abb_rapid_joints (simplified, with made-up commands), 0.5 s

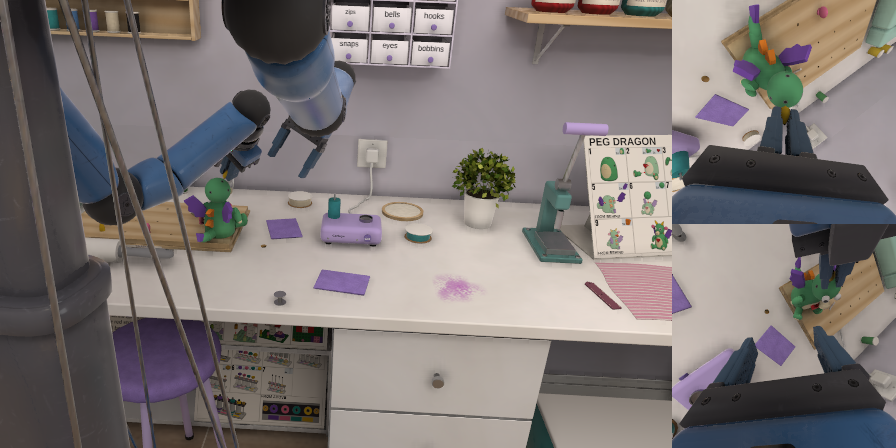R joints -8 55 41 29 -105 20, 658 -30 202, -24 45 -86, 18 89 41, 79. L joints -28 22 93 -37 -100 -7, 595 92 186, 44 44 -78, 25 77 58, 11. Torso joints 676. Base. Camera -530 -437 626, 88 21 -42, 25 -97 4
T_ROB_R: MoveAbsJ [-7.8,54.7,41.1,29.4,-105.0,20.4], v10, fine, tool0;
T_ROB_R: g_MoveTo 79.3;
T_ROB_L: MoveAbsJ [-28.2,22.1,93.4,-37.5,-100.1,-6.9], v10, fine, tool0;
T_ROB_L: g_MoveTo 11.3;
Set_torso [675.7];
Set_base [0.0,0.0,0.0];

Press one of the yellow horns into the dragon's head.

T_ROB_R: MoveAbsJ [-7.8,54.7,41.1,29.4,-105.1,20.5], v10, fine, tool0;
T_ROB_L: MoveAbsJ [-27.5,21.6,92.2,-37.5,-98.5,-6.6], v30, fine, tool0;
T_ROB_L: g_MoveTo 0.0;
Set_base [-0.1,-0.1,0.0];
